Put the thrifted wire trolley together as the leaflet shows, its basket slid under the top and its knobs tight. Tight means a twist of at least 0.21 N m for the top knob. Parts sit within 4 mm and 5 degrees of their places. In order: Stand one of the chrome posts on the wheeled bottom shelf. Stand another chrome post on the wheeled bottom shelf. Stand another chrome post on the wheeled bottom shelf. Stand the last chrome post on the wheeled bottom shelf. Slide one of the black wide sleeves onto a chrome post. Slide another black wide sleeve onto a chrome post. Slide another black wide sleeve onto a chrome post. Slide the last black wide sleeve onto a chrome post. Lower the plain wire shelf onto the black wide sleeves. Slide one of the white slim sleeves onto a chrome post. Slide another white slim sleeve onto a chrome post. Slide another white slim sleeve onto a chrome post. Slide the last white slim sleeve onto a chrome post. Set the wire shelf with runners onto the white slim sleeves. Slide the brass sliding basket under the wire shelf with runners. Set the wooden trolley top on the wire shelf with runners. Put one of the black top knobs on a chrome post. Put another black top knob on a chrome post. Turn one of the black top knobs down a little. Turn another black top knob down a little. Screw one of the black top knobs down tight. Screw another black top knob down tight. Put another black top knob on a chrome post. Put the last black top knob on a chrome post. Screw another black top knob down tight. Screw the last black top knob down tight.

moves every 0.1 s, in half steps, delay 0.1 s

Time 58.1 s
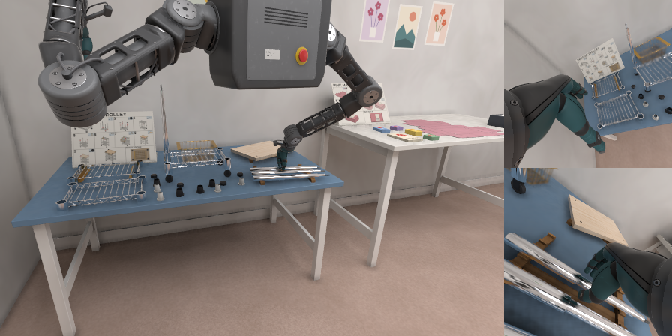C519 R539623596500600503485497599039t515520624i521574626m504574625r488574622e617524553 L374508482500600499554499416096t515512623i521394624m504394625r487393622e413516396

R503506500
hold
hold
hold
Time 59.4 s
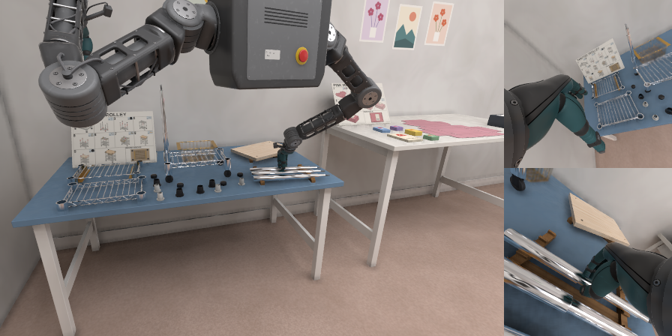C519 R539625596500600503485497599019t515530625i521563626m504563626r488563622e617525552 L374508482500600499554499416096t515512623i521394624m504394625r487393622e413516396

Rt501509497i500491498m500497498r500498499
Rt502518494i499487496m500495497r500496499
Rt502525491i499485495m500493497r501495498
Rr501496498
Ri500485494m501492497r501495498
hold
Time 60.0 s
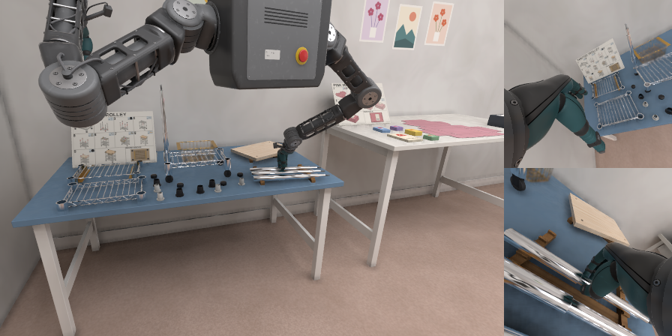C519 R539625596500600504484497599015t515531624i521561626m504562625r488561622e617525552 L374508482500600499554499416096t515512623i521394624m504394625r487393622e413516396

Rr500496499
hold
R499500496
R499496496
R499486496499500501500
R497466497e511474517
R499444499
R496420504500498500500
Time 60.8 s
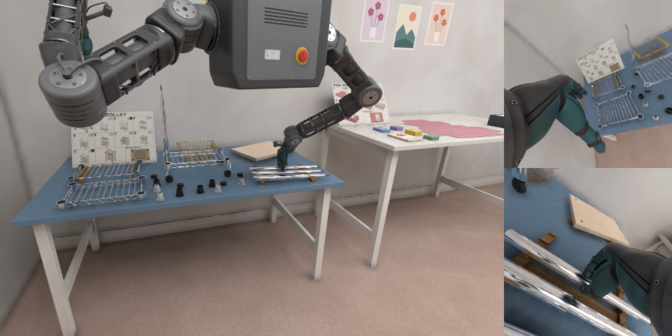C519 R539623595500600503485497599015t516531624i522561625m504561625r487561622e618523554 L374508481500600499554499416096t515512623i521394624m504394625r487393622e413516396

R493404504501498499500i498485495m500494498r500496499
R476400510504494493500
R456406515507488485500
R426414524510480476500
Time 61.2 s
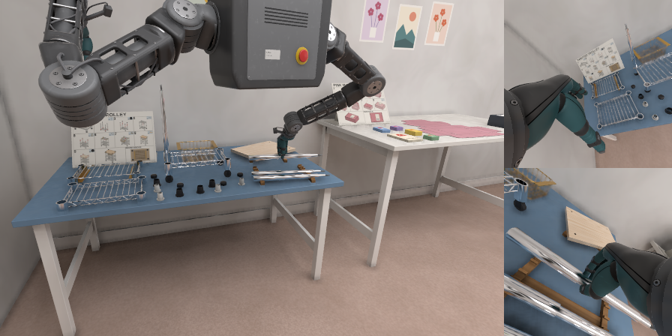C519 R538605596501600504483496598015t516531624i521561626m504561625r487560622e621513559 L374508482500600499554499416096t515512623i521394624m504394625r487393622e413516396

R405420528515474469500e442570520
R392426532517470466500e418586524
R391426536519470465500e402582531
R392426538518470463500e392570538
